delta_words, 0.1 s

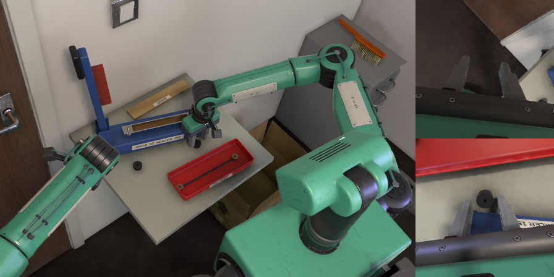R 116 1178 860, 1 100 0, -80 1 -61, 38. L -217 1039 576, -41 91 10, 24 1 97, 46. Base. Camera 1216, 10 80 59, 99 -12 0

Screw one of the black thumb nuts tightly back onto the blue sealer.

R left 1 down 13 L right 0 B500500500
